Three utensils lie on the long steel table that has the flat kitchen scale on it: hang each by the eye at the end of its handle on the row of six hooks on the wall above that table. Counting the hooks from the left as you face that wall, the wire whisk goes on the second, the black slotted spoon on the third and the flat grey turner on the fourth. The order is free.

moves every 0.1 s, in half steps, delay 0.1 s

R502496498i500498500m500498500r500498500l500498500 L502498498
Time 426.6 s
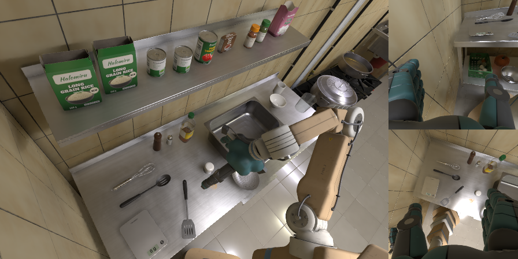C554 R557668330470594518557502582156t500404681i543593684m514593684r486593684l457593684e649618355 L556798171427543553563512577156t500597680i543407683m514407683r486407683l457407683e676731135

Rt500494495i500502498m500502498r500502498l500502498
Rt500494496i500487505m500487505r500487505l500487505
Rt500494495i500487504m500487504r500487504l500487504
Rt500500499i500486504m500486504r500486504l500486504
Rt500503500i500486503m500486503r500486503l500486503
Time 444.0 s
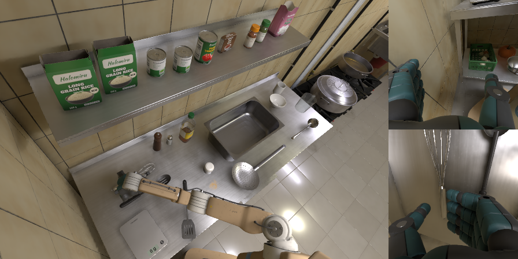C554 R463807349481596522560529425042t500428680i543495672m514495672r486495672l457495672e556754319 L556842170427543553563512577156t500597680i543407683m514407683r486407683l457407683e676774135

R502508502
R503506504
R505506505500502500500
R505506505
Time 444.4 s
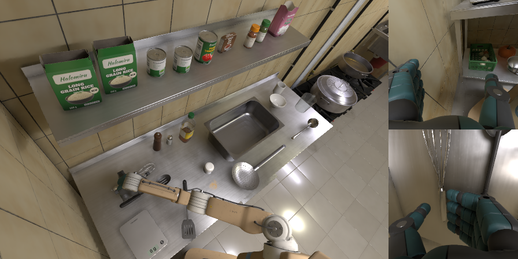C554 R463810350482596523560529425042t500428680i543495672m514495672r486495672l457495672e556754319 L555842170427543553563512577156t500597680i543407683m514407683r486407683l457407683e676774135

R503506504
R500508502
R500506502
R502506502
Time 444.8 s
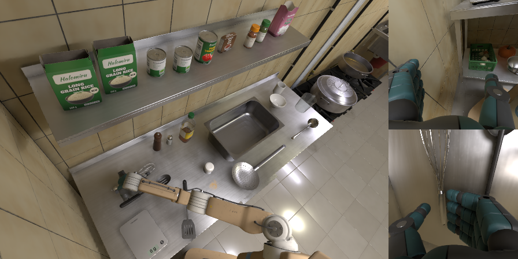C554 R463812351482596523559529425042t500428680i543495672m514495672r486495672l457495672e556754319 L556842170427543553563512577156t500597680i543407683m514407683r486407683l457407683e676774135

R500506502
R500508502
R500506500
R500506500
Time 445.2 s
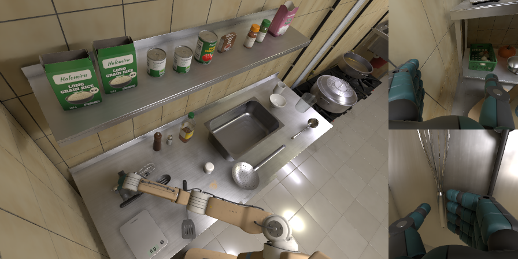C554 R463814351482596523559529425042t500428680i543495672m514495672r486495672l457495672e555753318 L556842170427543553563512577156t500597680i543407683m514407683r486407683l457407683e676774135

R500506502
R502506502
R502506502
R502508502
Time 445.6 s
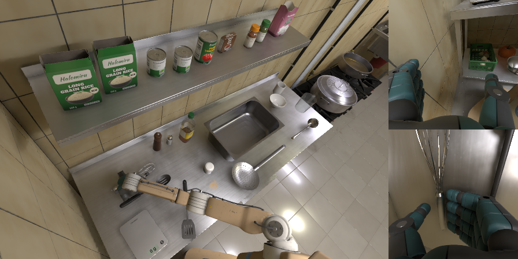C554 R462817352482596523559529425042t500428680i543495672m514495672r486495672l457495672e555753318 L556842170427543553563512577156t500597680i543407683m514407683r486407683l457407683e676774135

R500506502
R504496499
Ri500502501m500502501r500501501l500501501
hold
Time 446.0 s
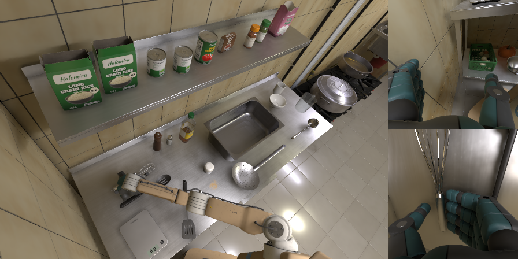C554 R462817352482596523559529425041t500428680i543495672m514495672r486495672l457495672e554752318 L556842170427543553563512577156t500597680i543407683m514407683r486407683l457407683e676774135

Ri500501500m500501500
Ri500501500m500501500
hold
Rt500502500
Rt500514501
Rt500514501i500500501m500500501
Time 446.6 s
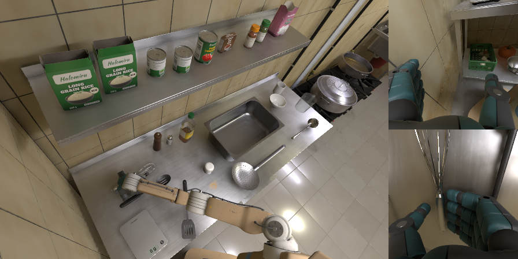C554 R462817352482596523559529425041t500429680i543495672m514495672r486495672l457495672e554752318 L556842170427543553563512577156t500597680i543407683m514407683r486407683l457407683e676774135

Rt500514501i500500501m500500501
Rt500512501i500499500m500499500
Rt500511501i500500499m500500499
Rt500510500r500500499l500500499
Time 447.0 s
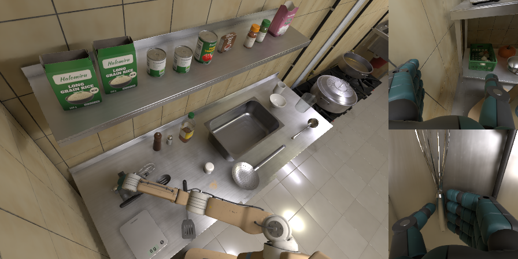C554 R462817352482596523559529425026t500443682i543495672m514495672r486495672l457495672e554752318 L556842170427543553563512577156t500597680i543407683m514407683r486407683l457407683e676774135

Rt500510500
Rt500510501
Rt500509501i500501501m500501501r500501501l500501501
Rt500508501
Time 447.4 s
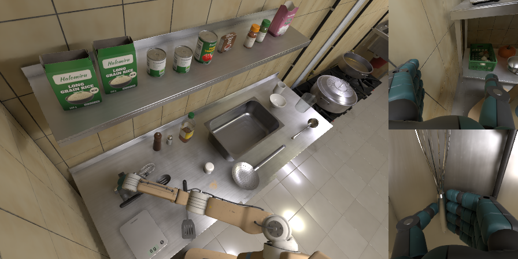C554 R462817352482596523559529425018t500452682i543495671m514495671r486495671l457495671e554752318 L555842170427543553563512577156t500597680i543407683m514407683r486407683l457407683e676774135

Rt500509500
Rt500509500
Ri500499500m500499500r500499500l500499500
Ri500498500m500498500r500498500l500498500 L512498508
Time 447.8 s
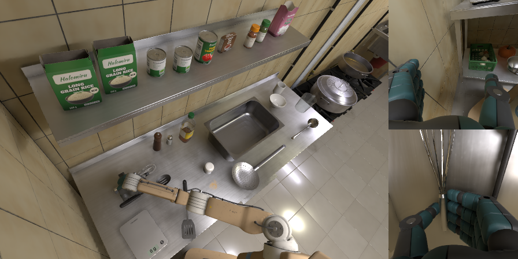C554 R462817352482596523559530425015t500456683i543496673m514496673r486496673l457496673e554752318 L556842170427543553563512577156t500597680i543407683m514407683r486407683l457407683e676774135

R506500497i500496499m500496499r500496499l500496499 L528498519
Ri500495498m500495498r500495498l500495498 L540498527
L543498530
Ri500500499m500500499r500500499l500500499 L536498526
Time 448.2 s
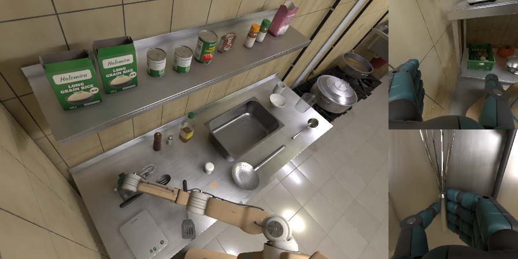C554 R462817352482596524559530425014t500455684i543495673m514495673r486495673l457495673e555753318 L560842174427543553563512577156t500597680i543407683m514407683r486407683l457407683e680773142

Ri500502499m500502499r500502499l500502499 L523498516
Ri500503500m500503500r500503500l500503500 L511498506
Ri500501499m500501499r500501499l500501499 L504498501
Ri500499499m500499499r500499499l500499499
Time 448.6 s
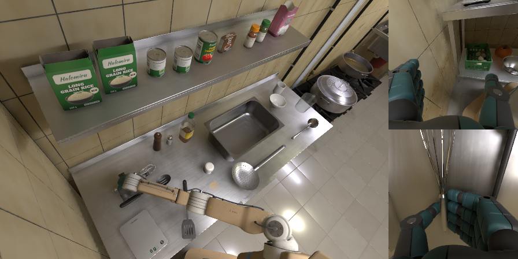C554 R462817352482595524559530425016t500456684i543497673m514497673r486497673l457497673e554753318 L565842178427543553563512577156t500597680i543407683m514407683r486407683l457407683e684771149

Ri500497498m500497498r500497498l500497498
Ri500495498m500495498r500495498l500495498
Ri500496499m500496499r500496499l500496499
Ri500497500m500497500r500497500l500497500
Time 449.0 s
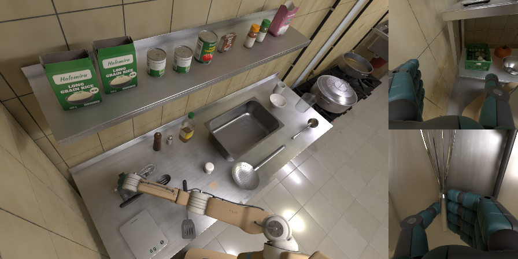C554 R462817352482595524559530425015t500456684i543497672m514497672r486497672l457497672e555753318 L565842178427543553563512577156t500597680i543407683m514407683r486407683l457407683e684771149

Ri500497500m500497500r500497500l500497500
hold
R504496499500500500500i500496498m500496498r500496498l500496498
hold
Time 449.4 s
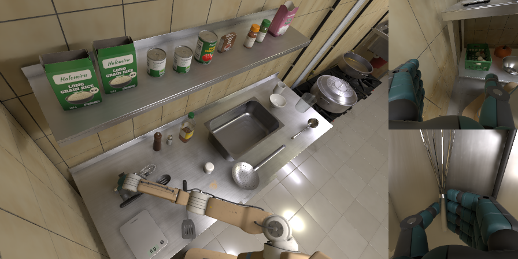C554 R462817352482595524559530425014t500455684i543495673m514495673r486495673l457495673e555753318 L565842178427543553563512577156t500597680i543407683m514407683r486407683l457407683e684771148

R502496500i500497497m500497497r500497497l500497497
Ri500498498m500498498r500498498l500498498
hold
R504494497 L502496500
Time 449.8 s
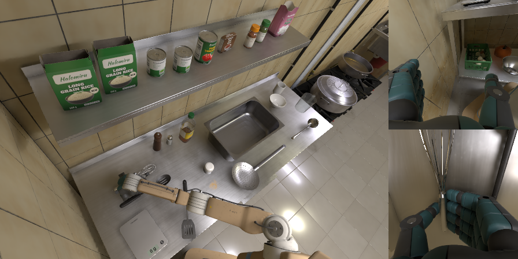C554 R462817352482595524559530425014t500455684i543495672m514495672r486495672l457495672e555753318 L565842178427543553563512577156t500597680i543407683m514407683r486407683l457407683e684771148

R504484497e495482497 L502486500e498492500
R502468500e495464497 L502472500e498478498
R502452500e493450497 L502458498e498466498
R504444497e495448497 L502450498e500460498
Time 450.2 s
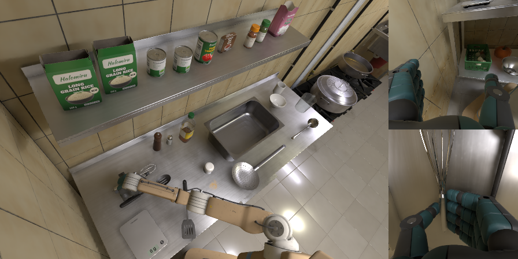C554 R462814352482595524559530425014t500455684i543495672m514495672r486495672l457495672e555751318 L565839178427543553563512577156t500597680i543407683m514407683r486407683l457407683e684769148

R504446497e495448497 L502450498e500460498
R504454497e493448495 L502456500e498462498
R504454499e495448495 L502456500e498462498
R502454498e495450495 L502456500e498462498
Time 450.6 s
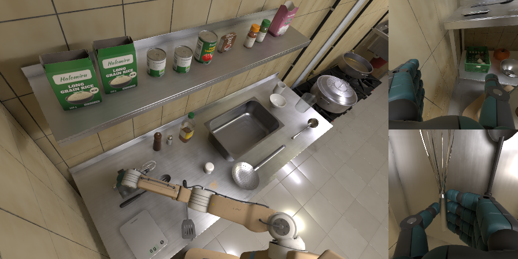C554 R462803352482595524559530425014t500455684i543495672m514495672r486495672l457495672e555738318 L565827178427543553563512577156t500597680i543407683m514407683r486407683l457407683e685757148

R502456500e495452497 L502458498e498464498
R504458497e495454495 L502462498e496466499
R504458497e495454497 L502462498e496466501
R504458497e495452495 L502460500e496466501
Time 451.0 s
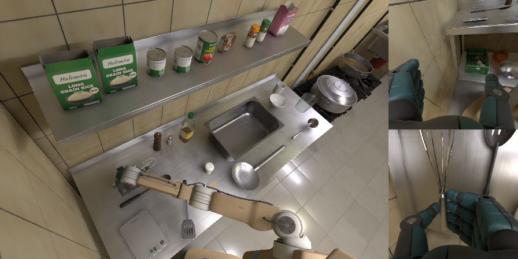C554 R462795352482595524559530425014t500455684i543495672m514495672r486495672l457495672e555732318 L565820178427543553563512577156t500597680i543407683m514407683r486407683l457407683e685751148

R504460499e495452495 L502462500e496464501
R504466499e495452495 L502468498e494468501
R506480497e495464495 L502482498e492480502
hold
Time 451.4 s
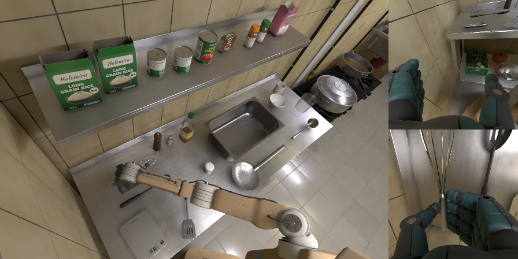C554 R462787352482595524559530425014t500455684i543495672m514495672r486495672l457495672e555721317 L565812178427543553563512577156t500597680i543407683m514407683r486407683l457407683e685742148

hold
hold
R502492500
hold
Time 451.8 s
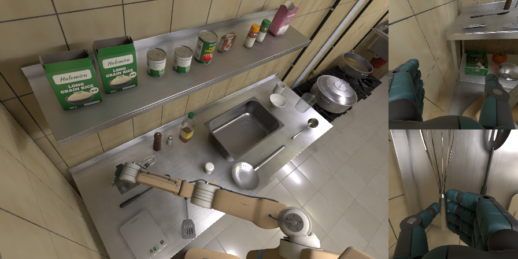C554 R462787352482595524559530425014t500455684i543495672m514495672r486495672l457495672e555722317 L565812178427543553563512577156t500597680i543407683m514407683r486407683l457407683e684742148

R515496495502502500500
R534504487504504499500
R559512480504506499500
R577516477504508499500
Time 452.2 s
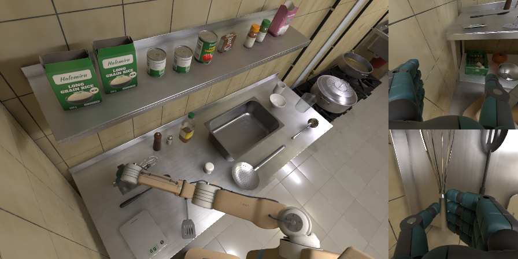C554 R465788351482595525558531425014t500455684i543495672m514495672r486495672l457495672e558726318 L565812178427543553563512577156t500597680i543407683m514407683r486407683l457407683e685742148

R590518472506508499500
R602520468506510499500
R608522467504510499500
R610520468502510502500
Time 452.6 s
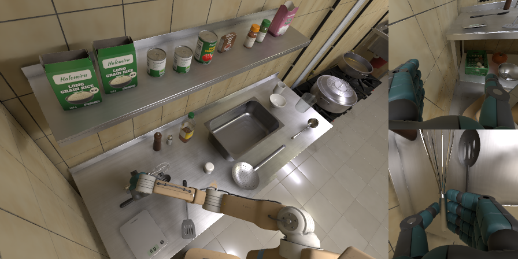C554 R483792346483594530553534422014t500455684i543495672m514495672r486495672l457495672e574746318 L565812178427543553563512577156t500597680i543407683m514407683r486407683l457407683e684742148

R610518466502510502500
R610516468503510504500
R608512469501510504500
R610512468500510502500
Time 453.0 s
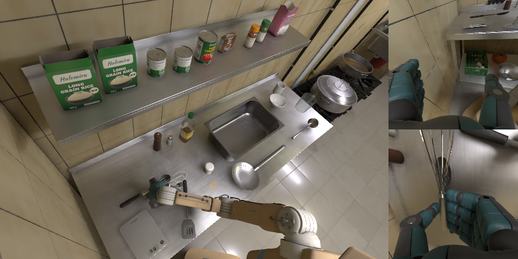C554 R509796338482593533545538419014t500455684i543495672m514495672r486495672l457495672e601764313 L565812178427543553563512577156t500597680i543407683m514407683r486407683l457407683e684742148

R610514470498510502500
R608514471498510500500
R608514471496510499500
R608516471496510499500
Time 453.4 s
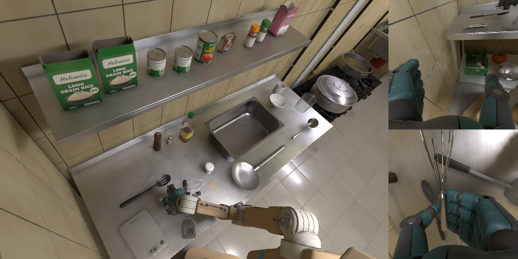C554 R529799333482592534540538417014t500455684i543495672m514495672r486495672l457495672e617770308 L565812178427543553563512577156t500597680i543407683m514407683r486407683l457407683e684742148

R608516471495512497500
R608514471495512497500
R608514471493512495500
R611514472493512493500
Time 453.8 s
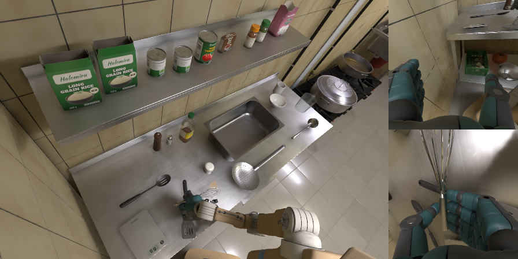C554 R556803326485594532532535412014t500455684i543495672m514495672r486495672l457495672e643773296 L565812178427543553563512577156t500597680i543407683m514407683r486407683l457407683e684742148

R601514476495512495500
R589518478497512494500
R566526485497510494500
R539536490497506496500
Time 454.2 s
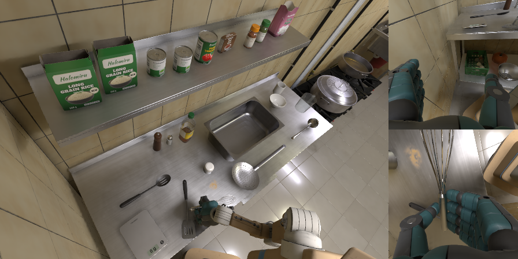C554 R575806321490595529526531409014t500455684i543495672m514495672r486495672l457495672e656771287 L566812178427543553563512577156t500597680i543407683m514407683r486407683l457407683e684742148

R518534497
R506524499500502498500
R500512500
hold
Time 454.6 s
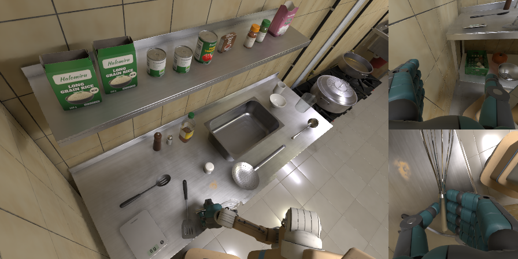C554 R580813320492596528524529407014t500455684i543495672m514495672r486495672l457495672e662769282 L566812178427543553563512577156t500597680i543407683m514407683r486407683l457407683e684742148

hold
hold
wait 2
R496498501
hold
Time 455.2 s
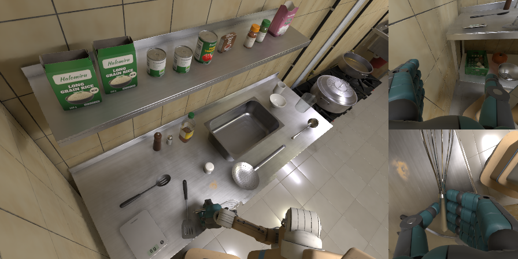C554 R580814320493596528523529407014t500455684i543495672m514495672r486495672l457495672e662769282 L566812178427543553563512577156t500597680i543407683m514407683r486407683l457407683e684742148

hold
hold
R500500500
R500504500
R502508500
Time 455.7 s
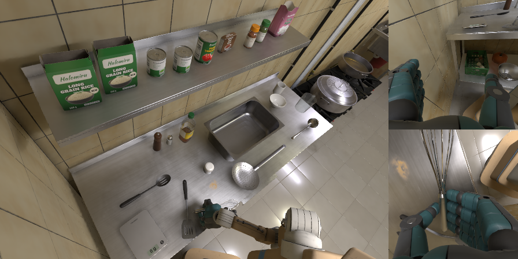C554 R580814320493596528524529407014t500455684i543495672m514495672r486495672l457495672e662769282 L566812178427543553563512577156t500597680i543407683m514407683r486407683l457407683e684742148

R502508500
R500508500
R498506502
R500506502
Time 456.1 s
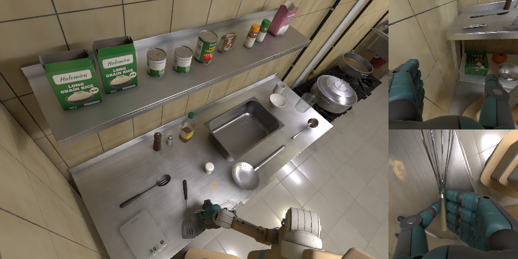C554 R580816320493596529523530407014t500455684i543495672m514495672r486495672l457495672e662769282 L566812178427543553563512577156t500597680i543407683m514407683r486407683l457407683e684742148

R500498500
hold
hold
hold
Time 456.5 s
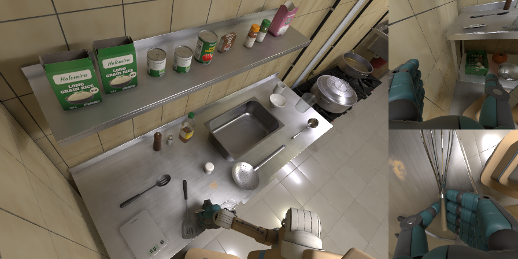C554 R580816320493595529524530407014t500455684i543495672m514495672r486495672l457495672e662769281 L566812178427543553563512577156t500597680i543407683m514407683r486407683l457407683e684742148

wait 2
Rt500488500i500500499m500500499r500500499l500500499
Rt500486501
Rt500486500
Rt500485499
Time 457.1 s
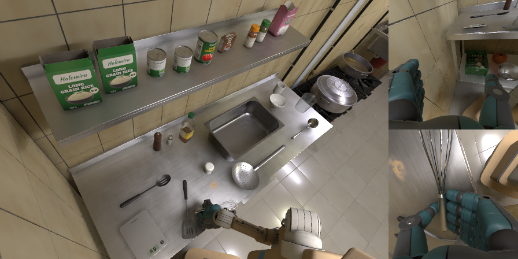C554 R580816320493596529524530407020t500449684i543495671m514495671r486495671l457495671e662769282 L566812178427543553563512577156t500597680i543407683m514407683r486407683l457407683e684742148

Rt500485499i500500501m500500501r500500501l500500501
Rt500485499
Rt500485498
Rt500489497
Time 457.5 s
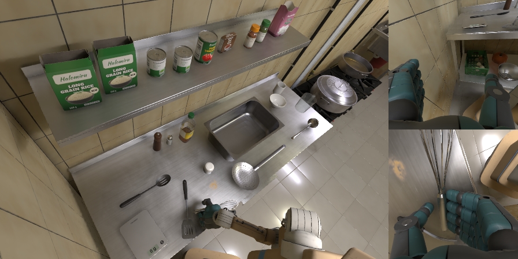C554 R580816320493596529524529407038t500432684i543495672m514495672r486495672l457495672e662769282 L566812178427543553563512577156t500597680i543407683m514407683r486407683l457407683e684742148

Rt500494497
Rt500500498
Rt500502499
Rt500503500
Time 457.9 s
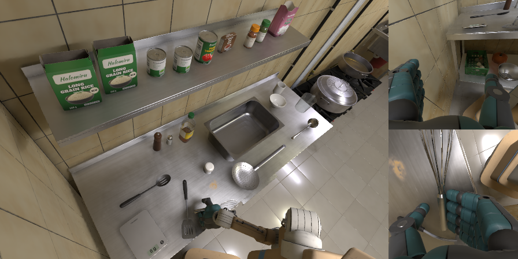C554 R580816320493596529524529407044t500426681i543495672m514495672r486495672l457495672e662769282 L566812178427543553563512577156t500597680i543407683m514407683r486407683l457407683e684742148

R500496500t500502500
R501482496
R501466494
R498448492498504502500
R497442494496512503500
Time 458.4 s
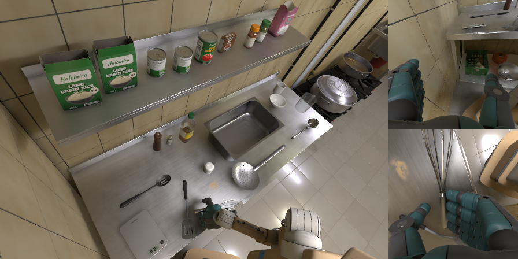C554 R580812319492596528523529407042t500427681i543495672m514495672r486495672l457495672e661770281 L566812178427543553563512577156t500597680i543407683m514407683r486407683l457407683e684742148

R495464505491530506500
R491494518487546507500
R491516528483556507500
R492524532483562507500
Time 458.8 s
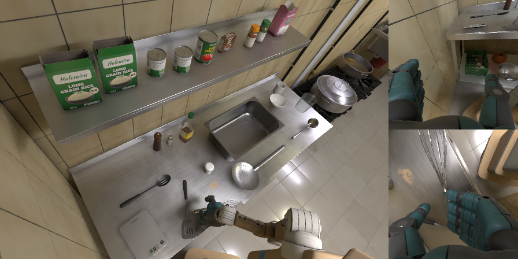C554 R579806320494597525502525403042t500427681i543495672m514495672r486495672l457495672e659770293 L566812178427543553563512577156t500597680i543407683m514407683r486407683l457407683e684742148

R492522534483566505500
R492514532483566505500
R492502530484566503500
R491500528484568501500i500501500m500501500r500501500l500501500
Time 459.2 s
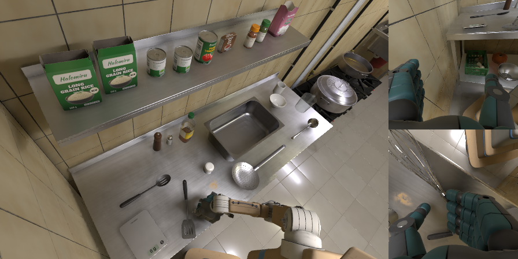C554 R577810327498599515456513411041t500427681i543494672m514494672r486494672l457494672e657765317 L566812178427543553563512577156t500597680i543407683m514407683r486407683l457407683e684742148

R491498524484566501500i500502501m500502501r500502501l500502501
R490494522486566501500i500503501m500503501r500503501l500503501
R493490518487566498500i500504502m500504502r500504502l500504502
R495488515487566494500i500501500m500501500r500501500l500501500
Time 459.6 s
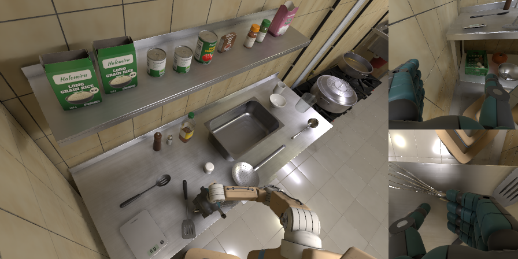C554 R575810332503600504418505443043t500427681i543496672m514496672r486496672l457496672e654756335 L566812178427543553563512577156t500597680i543407683m514407683r486407683l457407683e684742148

R496488513487566494500i500499500m500499500r500499500l500499500
R498488511488566492500i500498499m500498499r500498499l500498499
R502488510488566490500
R502488508489566488500
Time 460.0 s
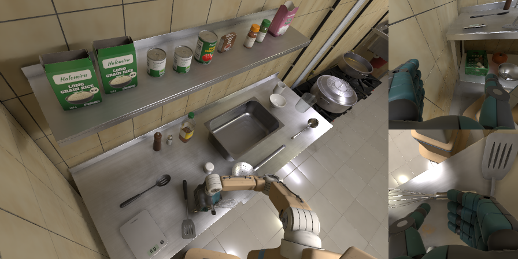C554 R574808335506600493401506489043t500427681i543496672m514496672r486496672l457496672e651748346 L565812178427543553563512577156t500597680i543407683m514407683r486407683l457407683e684742148

R502486508489566488500
R502484508489564486500
R504482507491564483500
R501480506492566481500
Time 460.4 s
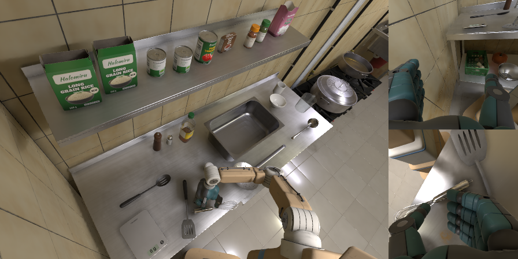C554 R574805337509598481408516537043t500427681i543496672m514496672r486496672l457496672e650740353 L565812178427543553563512577156t500597680i543407683m514407683r486407683l457407683e684742148

R501482506492564481500
R501484506492562481500
R499492506492560481500
R499502504492556481500
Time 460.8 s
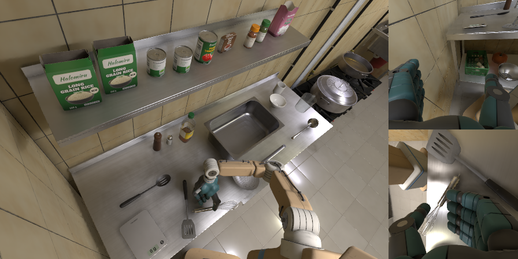C554 R574802339511594469444532576043t500427681i543496672m514496672r486496672l457496672e649733359 L565812178427543553563512577156t500597680i543407683m514407683r486407683l457407683e684742148

R498516500493544485500
R500530498495534487500
R501536496498522492500
R500532492499510496500
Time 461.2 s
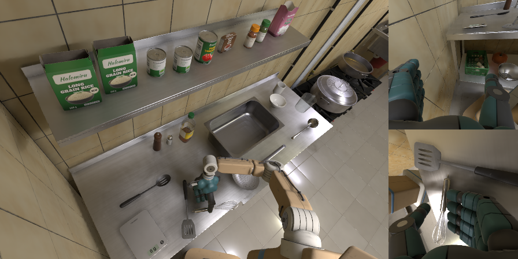C554 R574806340510592461472540587043t500427681i543496672m514496672r486496672l457496672e648736357 L565812178427543553563512577156t500597680i543407683m514407683r486407683l457407683e684742148

R503522493
R501512496
R502504498
hold
